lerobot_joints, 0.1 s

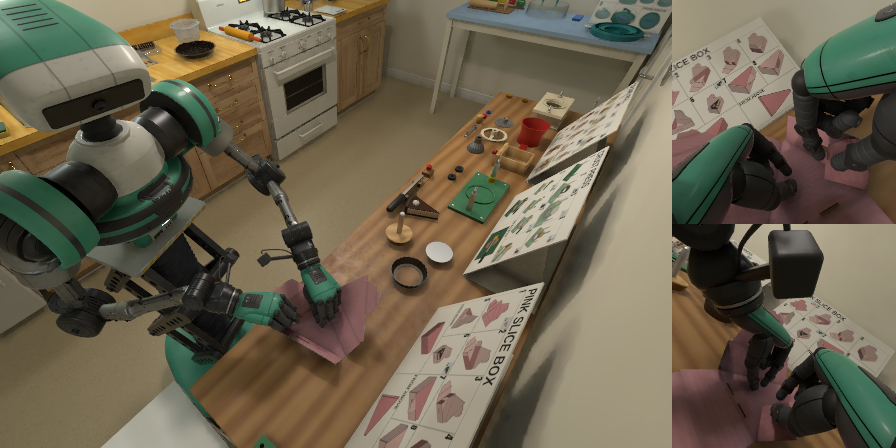R joints -10 7 -18 129 -7 -45 10, 462 -85 930, 51 12 -85, 83 18 53, 0, tips 16 37 125, 16 57 126, 6 44 75, -10 40 66, -22 39 60. L joints 32 22 -46 100 29 -46 21, 517 -50 900, 18 -34 -92, -80 49 -33, 0, tips 15 -38 125, 16 -57 125, 6 -44 74, -10 -40 66, -22 -39 59. Torso joints 303. Base. Camera 712 -393 1658, -27 64 -72, 93 36 -2
{"right_j1.pos": -10.2, "right_j2.pos": 7.2, "right_j3.pos": -17.7, "right_j4.pos": 129.4, "right_j5.pos": -6.7, "right_j6.pos": -45.5, "right_j7.pos": 9.7, "right_grip.pos": 0, "right_thumb_x.pos": 15.5, "right_thumb_y.pos": 36.6, "right_thumb_z.pos": 124.5, "right_index_x.pos": 15.9, "right_index_y.pos": 56.9, "right_index_z.pos": 125.5, "right_middle_x.pos": 6.3, "right_middle_y.pos": 43.7, "right_middle_z.pos": 74.5, "right_ring_x.pos": -9.9, "right_ring_y.pos": 40.4, "right_ring_z.pos": 66.0, "right_little_x.pos": -21.6, "right_little_y.pos": 39.3, "right_little_z.pos": 59.7, "left_j1.pos": 32.4, "left_j2.pos": 22.0, "left_j3.pos": -46.5, "left_j4.pos": 100.2, "left_j5.pos": 28.8, "left_j6.pos": -46.3, "left_j7.pos": 21.2, "left_grip.pos": 0, "left_thumb_x.pos": 15.1, "left_thumb_y.pos": -37.8, "left_thumb_z.pos": 124.6, "left_index_x.pos": 16.1, "left_index_y.pos": -57.2, "left_index_z.pos": 125.1, "left_middle_x.pos": 6.2, "left_middle_y.pos": -43.7, "left_middle_z.pos": 74.4, "left_ring_x.pos": -9.8, "left_ring_y.pos": -40.2, "left_ring_z.pos": 65.9, "left_little_x.pos": -21.5, "left_little_y.pos": -39.1, "left_little_z.pos": 59.4, "t1.pos": 302.6, "forward.pos": 0.0, "left.pos": 0.0, "turn_left.pos": 0.0}

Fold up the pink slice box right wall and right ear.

{"right_j1.pos": -10.1, "right_j2.pos": 7.2, "right_j3.pos": -17.7, "right_j4.pos": 129.2, "right_j5.pos": -6.6, "right_j6.pos": -45.4, "right_j7.pos": 9.8, "right_grip.pos": 0, "right_thumb_x.pos": 15.2, "right_thumb_y.pos": 36.6, "right_thumb_z.pos": 124.5, "right_index_x.pos": 15.8, "right_index_y.pos": 57.2, "right_index_z.pos": 125.6, "right_middle_x.pos": 6.3, "right_middle_y.pos": 43.6, "right_middle_z.pos": 74.5, "right_ring_x.pos": -10.0, "right_ring_y.pos": 40.6, "right_ring_z.pos": 66.2, "right_little_x.pos": -21.4, "right_little_y.pos": 39.3, "right_little_z.pos": 59.8, "left_j1.pos": 32.1, "left_j2.pos": 21.8, "left_j3.pos": -46.9, "left_j4.pos": 99.1, "left_j5.pos": 28.8, "left_j6.pos": -45.8, "left_j7.pos": 20.9, "left_grip.pos": 14, "left_thumb_x.pos": 14.3, "left_thumb_y.pos": -22.4, "left_thumb_z.pos": 127.5, "left_index_x.pos": 15.5, "left_index_y.pos": -57.1, "left_index_z.pos": 125.3, "left_middle_x.pos": 6.7, "left_middle_y.pos": -43.5, "left_middle_z.pos": 74.0, "left_ring_x.pos": -10.4, "left_ring_y.pos": -40.3, "left_ring_z.pos": 66.1, "left_little_x.pos": -21.2, "left_little_y.pos": -39.1, "left_little_z.pos": 59.5, "t1.pos": 301.9, "forward.pos": -0.2, "left.pos": -0.1, "turn_left.pos": 0.0}
